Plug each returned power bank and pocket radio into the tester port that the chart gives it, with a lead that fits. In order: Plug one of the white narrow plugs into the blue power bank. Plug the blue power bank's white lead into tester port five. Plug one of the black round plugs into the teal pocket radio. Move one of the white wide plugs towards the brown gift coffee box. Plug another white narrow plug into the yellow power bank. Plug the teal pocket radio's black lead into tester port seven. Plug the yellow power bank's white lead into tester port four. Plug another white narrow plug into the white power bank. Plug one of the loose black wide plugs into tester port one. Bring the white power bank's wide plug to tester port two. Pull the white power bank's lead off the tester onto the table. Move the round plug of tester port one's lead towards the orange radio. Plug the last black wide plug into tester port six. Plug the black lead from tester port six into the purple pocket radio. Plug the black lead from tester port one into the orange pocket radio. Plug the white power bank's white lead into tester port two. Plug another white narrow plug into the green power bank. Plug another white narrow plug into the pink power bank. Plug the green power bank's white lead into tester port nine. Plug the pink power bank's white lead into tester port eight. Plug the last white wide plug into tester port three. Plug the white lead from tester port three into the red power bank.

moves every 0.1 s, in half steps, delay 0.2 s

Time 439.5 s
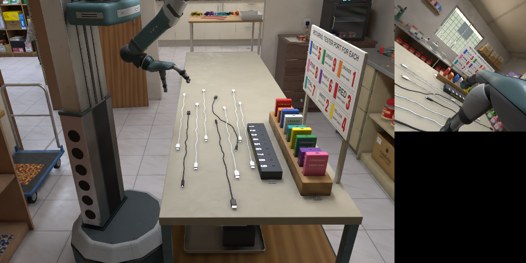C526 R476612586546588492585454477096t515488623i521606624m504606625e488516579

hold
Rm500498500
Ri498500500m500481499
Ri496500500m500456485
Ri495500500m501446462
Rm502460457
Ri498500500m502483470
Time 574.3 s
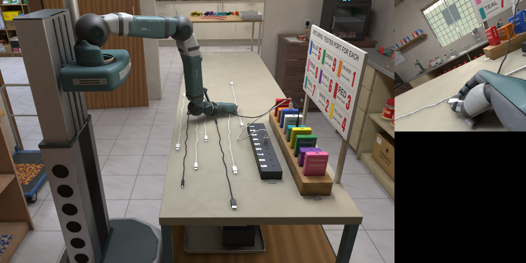C526 R540656628532536588594500466002t517535623i516559624m507544566e483553583

R500498500497500503500m500500498
R502468500483496506500
R501432496469492508500t500511497i502489496m500501498
R497406478462492505500t500509498i501491497
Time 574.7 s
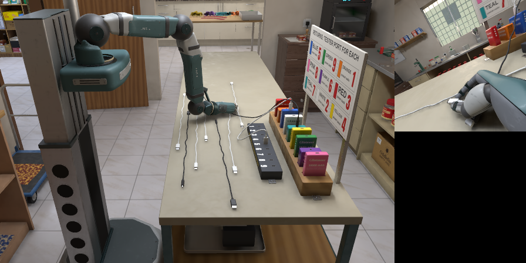C526 R540654628530542586594500467001t516536623i516558625m507544564e483548583

R490398461461490501500t501511497i502489496
R490398451462490497500t501513496i502487496
R491400447464490495500t501513495i502487495
R488400445466490496500t501514495i502486495
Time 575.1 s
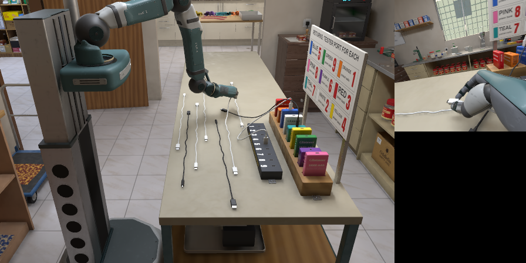C526 R539634620525564573596493474001t516536624i516558625m507545563e481519578

R488400443466490496500
R490410435466490496500
R491422424467494498500
R496438410471498501500
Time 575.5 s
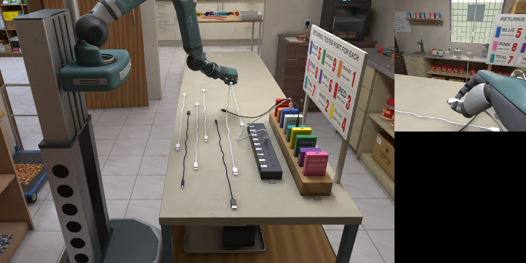C526 R537615607523580556597484484001t516536624i516558625m507545563e472496567

R498454402473502500500
R501472395478504501500
R503486390480508503500
R505492387482510502500
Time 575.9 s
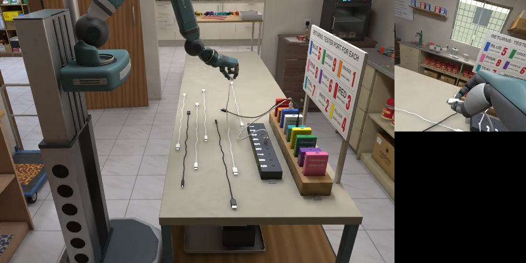C526 R536605586523589540597481486001t516536624i516558625m507545563e464483556

R504492386482510502500
R504494386483510504500
R504494386483510504500
R504494386483510506500
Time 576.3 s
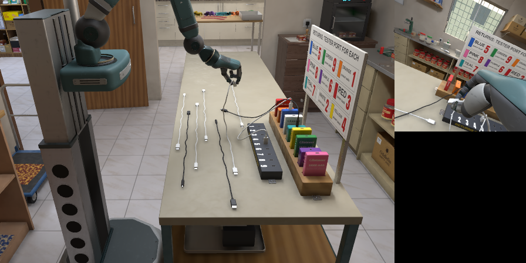C526 R536603562523594526597482481001t516536624i516558625m507545563e461480546

R506492383483510506500
R506494383483510506500
R511494386484510508500
R526494388484506508500
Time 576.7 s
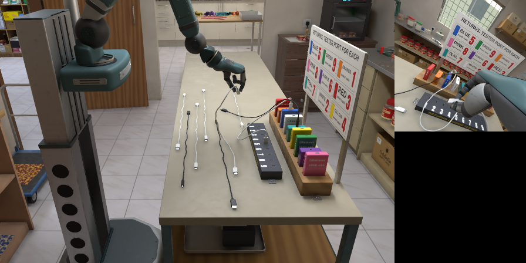C526 R537602538520597513596483477001t516536624i516558625m507545563e459478537

R542496397484502510500
R567498415484498510500
R588500433486492510500
R601502450485488508500
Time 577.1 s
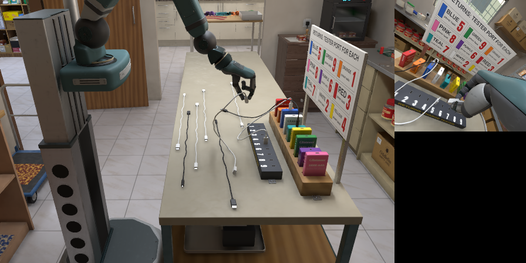C526 R546602517513599501596488476001t516536624i516558625m507545563e462480529

R606504463487488507500
R604506472489486507500
R601508477489486507500
R594514479491488504500
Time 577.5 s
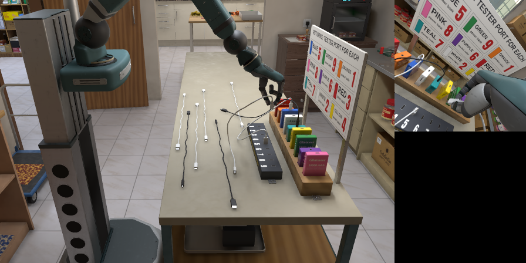C526 R568603508506600493599493486001t516536624i516558625m507545563e473492526

R582522484491488504500
R567532487493490504500
R555540490494492501500
R543542491496494501500
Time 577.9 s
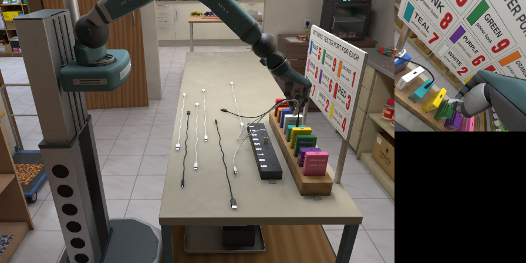C526 R586607504502599487600497495001t516536624i516558625m507545563e483507523

R532540494496494501500
R516526498
Rt500511497i502488496
R500500502t499506498i501492497
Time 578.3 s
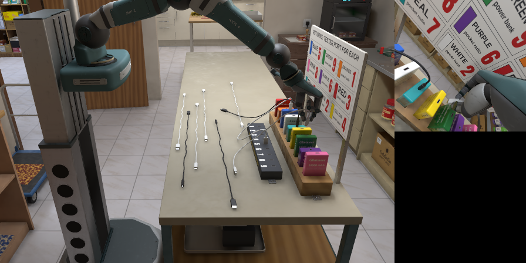C526 R593615502501599485600499499001t516536624i516558625m507545563e489518522

Rt500505499i501494498
hold
hold
hold
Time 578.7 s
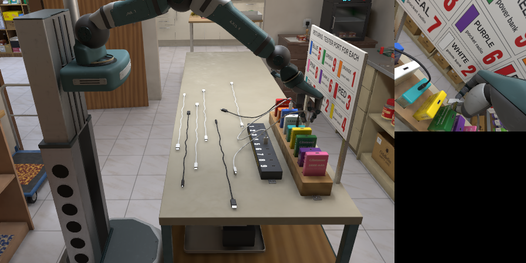C526 R593615502502599484600498499002t515534624i516558625m507545563e489518523

R490506511508508500500
R483512521514516499500
R487514516510512500500
R497510505
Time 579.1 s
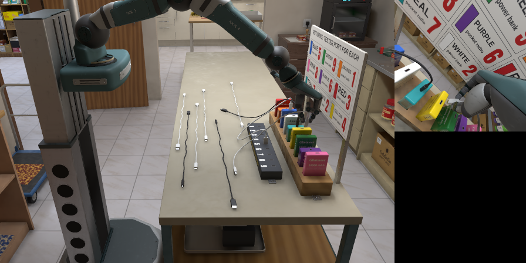C526 R591617505501599490600498493002t515534624i516558625m507545563e488517523

R502508500
R501506498
hold
R500504500
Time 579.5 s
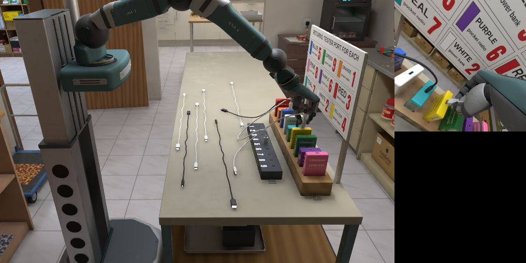C526 R591618505501600491600498491002t515534624i516558625m507545563e489518523

R500504500
Rt501508498i501493498
Rt501510497i501491497
Rt502511496i502490496
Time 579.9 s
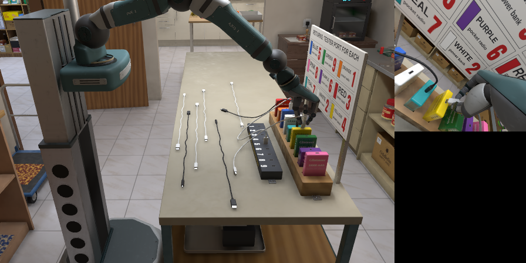C526 R591619505501600491600498491002t515535624i516558625m507545563e489518523

Rt502512496i502488496
Rt502510497i502489497
Rt501509497i501491497
R501500504t501507498i501492497
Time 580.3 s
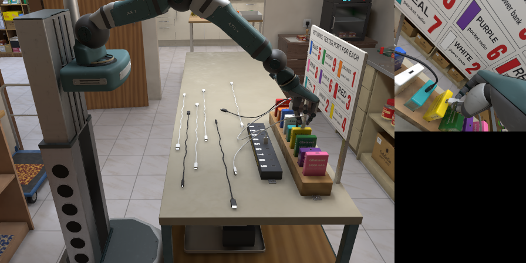C526 R591619505501600491600498491001t516535624i516558625m507545563e489518523

R500500506t501506498i501493497
R500500508502500500500i501494498
R500500508t501505499i501495499
R500500508m500499501
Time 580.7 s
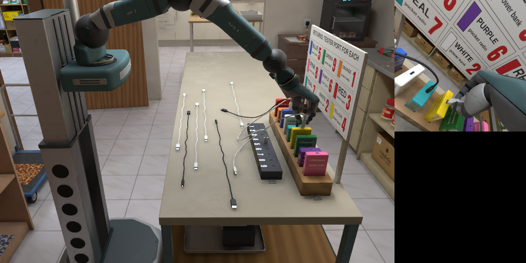C526 R591618506501600491600498491002t516535624i516558625m507545563e489518524

R500500508
R500500508m500499502
R502500508t500505499
R501500506
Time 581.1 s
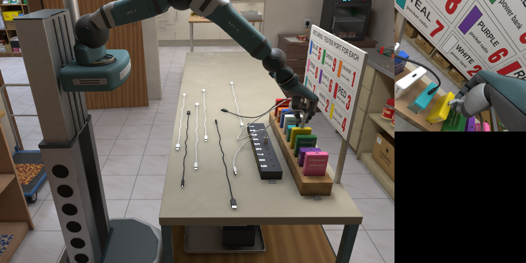C526 R591618508501600492600498491001t516535624i516558625m507544564e489517524

hold
hold
Rt500504499i500496499m500500502
Rt501506498i501494498m500500503
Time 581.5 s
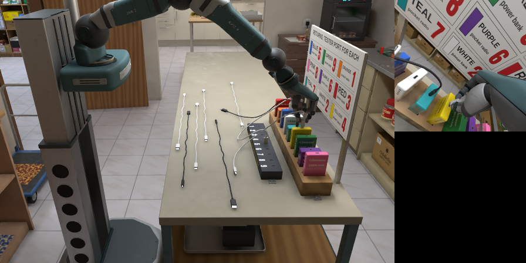C526 R591618508501600492600498492001t515535624i516558625m507544565e489517525

Rt501510497i501490497m500500502
Rt502514495i503486495m499500500
R500502498m500501498
R499502496i502486495
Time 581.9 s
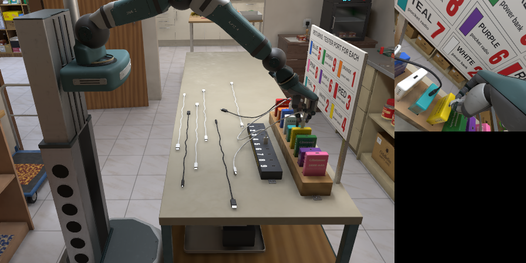C526 R591618508501600492600498492000t515536624i516558625m507544566e489517525

R499504496502502501500t502515495i502484494m500501498
R500506498502504501500t502513496i502486495m500500498
R500510498504504499500t502515495i502484494
R498510499504504499500t502518494i502481493
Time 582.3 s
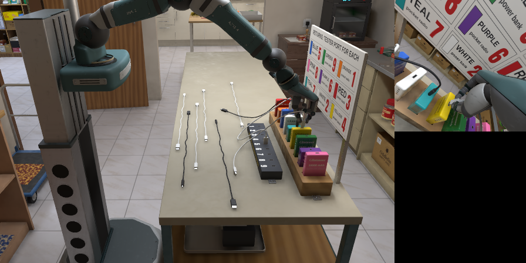C526 R591618508501600493599499490000t515536624i517558625m507545564e489518524

R498510500t503521492i503479491
Rt503524490i504476489
Rt504527488i505473487
Rt505529487i504471485
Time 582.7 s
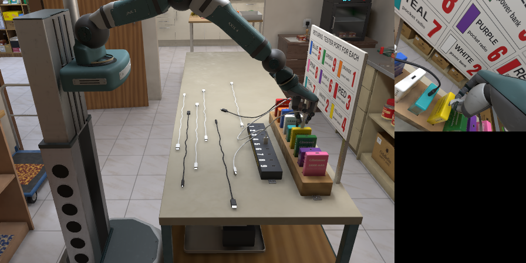C526 R591619508501600494599498488000t514536624i518557625m507545563e489518524

hold
Rt506529487
Ri506471485
hold
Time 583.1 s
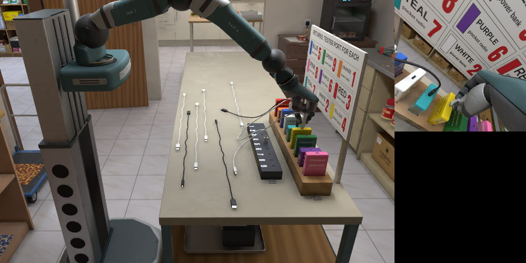C526 R591619508501600494599498488000t513537624i516557625m507545563e489518524

R498510500502502500500t507533484i507468483
R496512499503506497500t507534483i507467482
R496514499505508497500
R496518499506508499500
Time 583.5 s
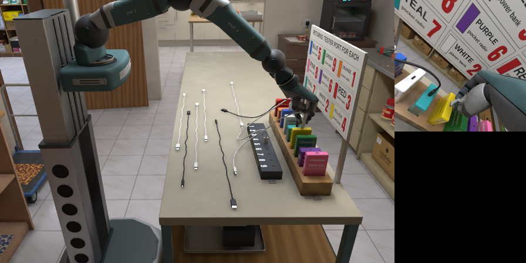C526 R591619508503600495599496486000t512537624i516557625m507545563e489518524

R498518500
R498518500502502501500
hold
hold
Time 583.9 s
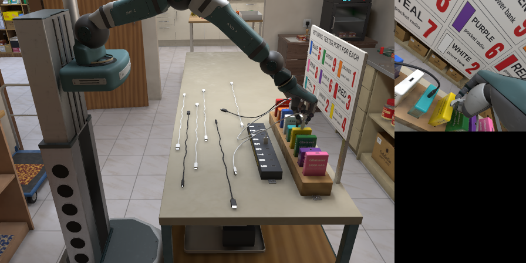C526 R590619507504600498598495482000t512537623i516557625m507545563e489518524

R496520501504504501500
R496524501508510500500
R496526501508508500500
R496526501504506501500
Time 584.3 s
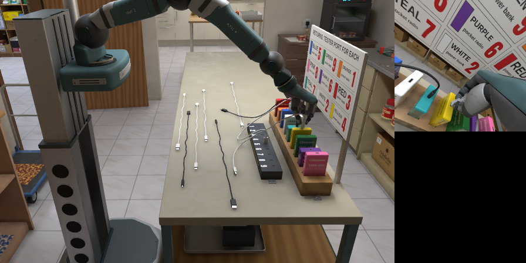C526 R590619507505600500598495479000t512537623i516557625m507545563e488518524

hold
hold
hold
R499522502
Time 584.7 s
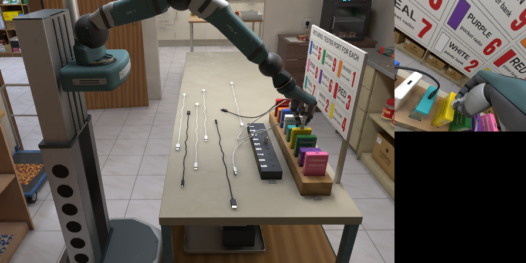C526 R590620508506600502597495476000t512537623i516557625m507545563e489518523

R499522504
hold
hold
hold
R499516502t508532485
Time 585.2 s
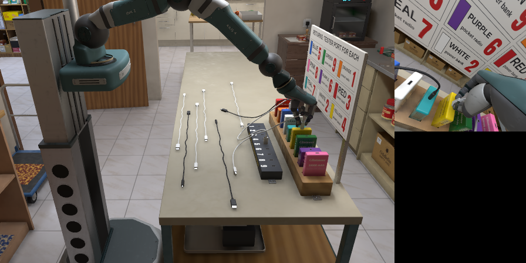C526 R590620508506600502597495476000t511537623i516557625m507545563e489518524

R499510502t507523490i505476488m500500502
R499510502t505504498i501494497m500500505
R499510502t504491501i500508500m500498508
Rt503489501i499510500m499499510
R499504502t503488501i499510500m499500508
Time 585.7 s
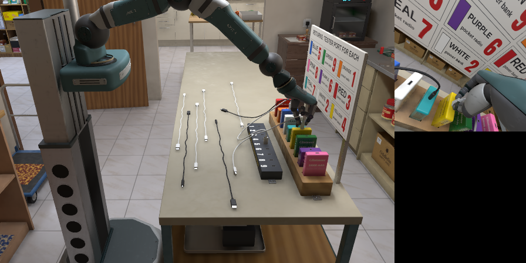C526 R590620508505600502597495476000t512536623i516559625m507544565e489518524

R500490508500500500500t500495500i499505500m499501507
R500474515500498500500t500499500i500501500m500501505
R497458521500496500500m500501504
R490448533498494500500
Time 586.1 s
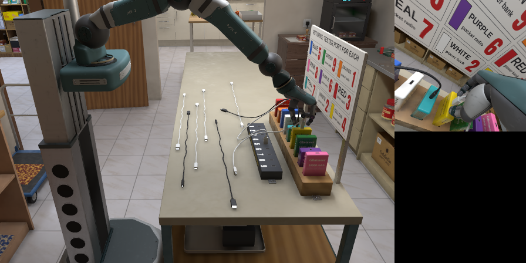C526 R590619509505600503597495477015t515525624i515569625m506543575e488515524

R476440553498488500500m500500499
R463440573497484503500
R452456588495480503500m500500498
R448476597497478503500m500500498
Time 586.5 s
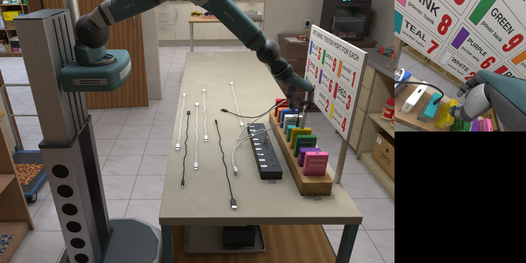C526 R586608518505600501598495483015t515526624i515568625m506544576e482503530

R447490602496478501500
R448498604496478501500
R446500604497476503500
R444502607497476503500
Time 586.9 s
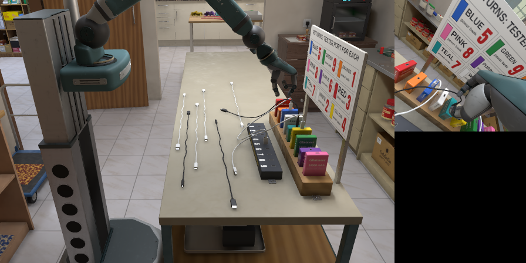C526 R575603538505600498600495499015t515526624i515568625m506544574e476493538

R446504606496474501500
R446506606496474501500
R444508607496474501500
R444512607496474501500
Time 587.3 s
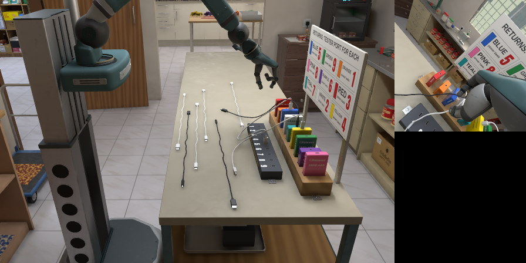C526 R563603560504600495598496518015t515526624i515568625m506544574e471488547

R444512607496474501500
R444514607496472501500
R444518605496472501500
R446522604496472499500
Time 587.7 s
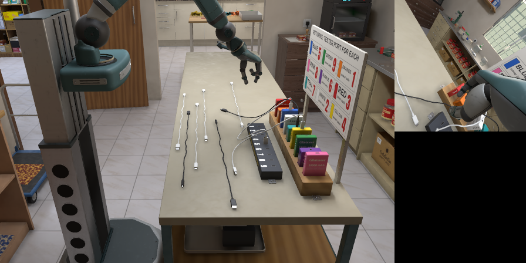C526 R552606582505600493593498537015t515526624i515568625m506544574e468487557

R447534600496474499500
R450552591496476501500
R459574576498478499500
R467592560498482499500
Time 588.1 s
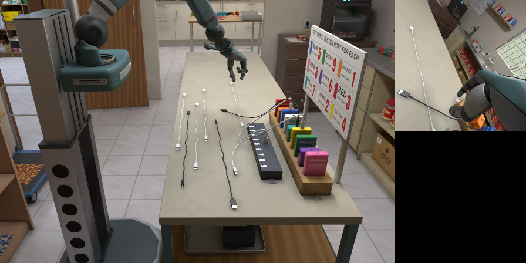C526 R540612602507599491583499555015t515526624i515568625m506544574e467490567

R476598543498486499500
R483596531498490499500
R487580524500494498500
R490560517500496500500
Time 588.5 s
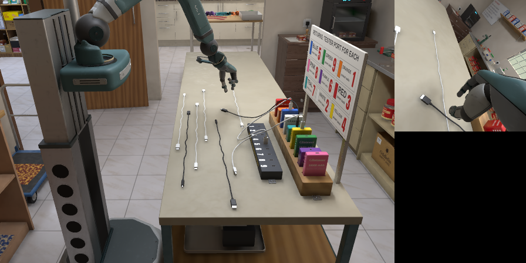C526 R534631614509599489576500565015t515526624i515568625m506544574e473504576

R492532508
R497510503
hold
hold
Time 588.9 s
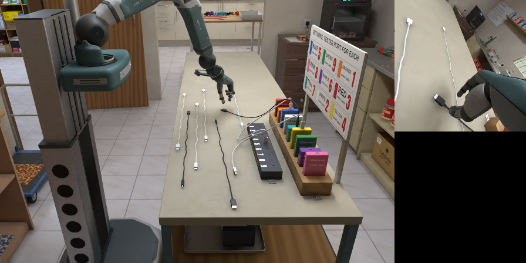C526 R533642616509599489574500567015t515526624i515568625m506544574e476510579

R496500507500496498500
R491500515497492497500
hold
hold
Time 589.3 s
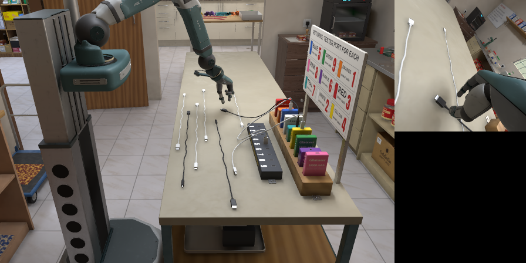C526 R532642618511599489572500570015t515526624i515568625m506544574e475511580

R500500500500500500500
hold
R498504500
R498522500
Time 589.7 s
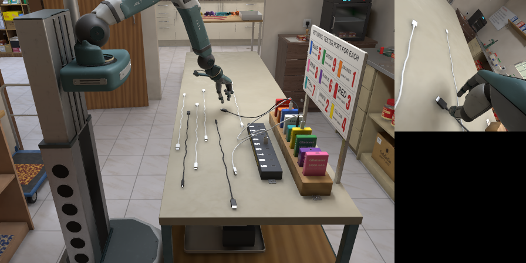C526 R532642618511599488571500570015t515526624i515568625m506544574e475511581

R500544500
R500550500
R500544500
R498532500
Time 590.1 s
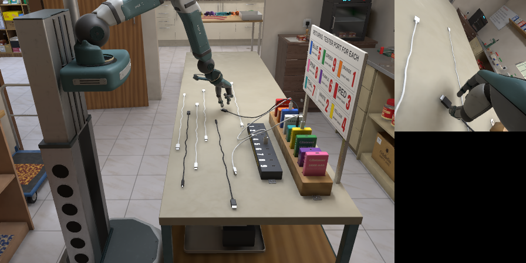C526 R532650619511599488571500570015t515526624i515568625m506544574e477517582

R500522500
R500510500
hold
Rt500504500i500497500
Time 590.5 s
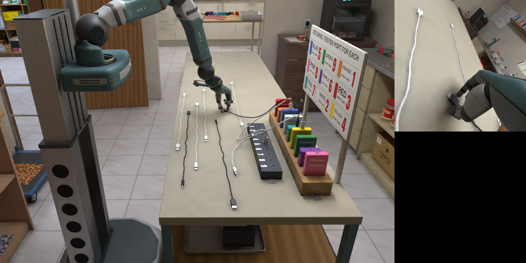C526 R532654619511599489571500570015t515526624i515568625m506544574e478521583

Rt501510498i501491498m500500497
Rt501514497i501488497
Rt501510497i501492498m500500497
R500502500t500502500i500499500m500500497
Rt500499501i500501501m500500497
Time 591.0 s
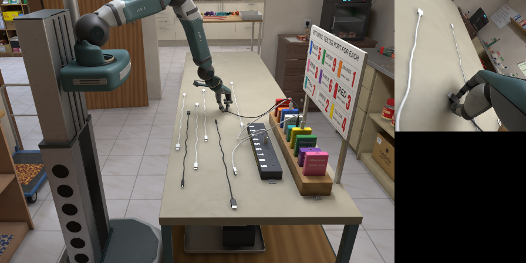C526 R532655619511599488571500570003t515534623i516561624m506544571e478521583

Rm500500497
Rt500501500i500499500m500500497
Rt500502500i500498500
hold
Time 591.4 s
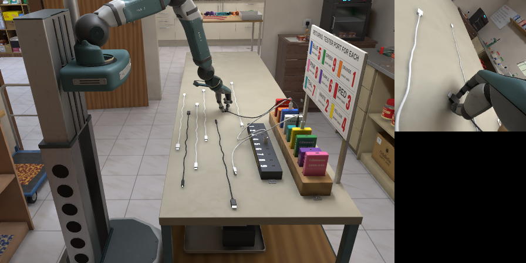C526 R532654619511599489571500570005t515533624i516562624m506544567e478521583

R500502498500502502500i500497500
R501504498510516506500t501503499i500497499
R503504495519532512500
R504504493523540517500t501504499i500497499
R505504495523540517500
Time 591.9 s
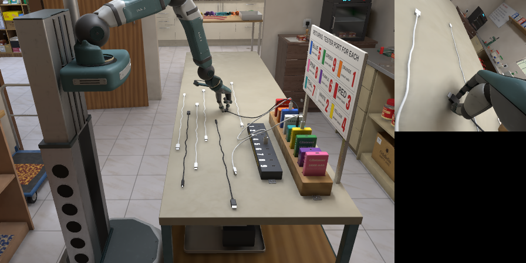C526 R532654619508599493577499564004t514533624i516561625m506544566e479521582

R503504495524540515500t502503500
R502504493528540512500
R502504493529540509500
R502504491531540509500
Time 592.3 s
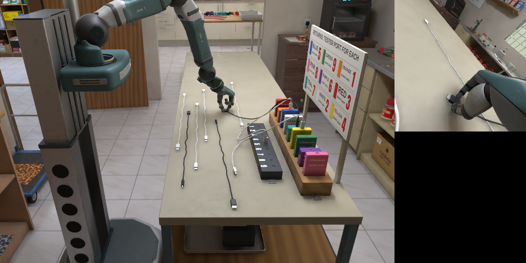C526 R532655618497599510592499539004t514533624i516561625m506544566e480522581

R500506492531540507500
R500506494532538506500
R500506494533536502500
R502508493537534499500
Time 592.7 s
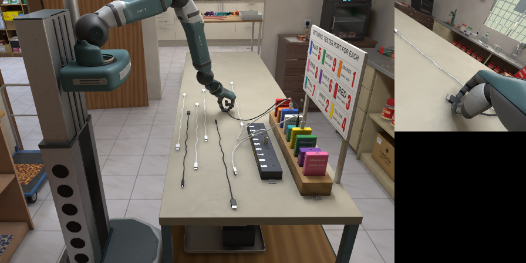C526 R532654618497594533599499510003t515534624i515561625m506544566e481523580

R500508492538532497500
R500510494540530496500
R503510495542528494500
R504512493543526489500
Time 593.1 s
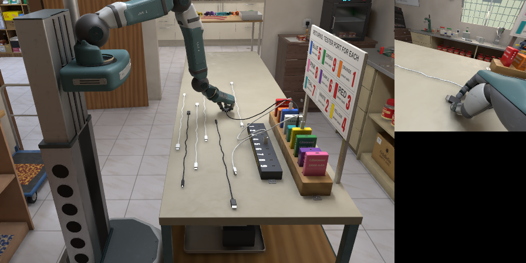C526 R533655617509582557599499486004t516534624i516561625m506544566e483529579

R504512493544522487500t498503499
R505514495544520487500
R509516494546516484500
R509516494542514485500
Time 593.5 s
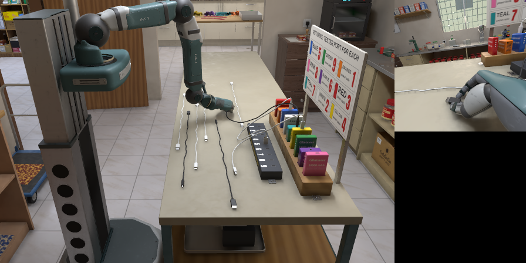C526 R534655617526559577595499469004t517533624i516560624m506544566e485541580

R505512495527508491500
hold
hold
R501506498500500500500
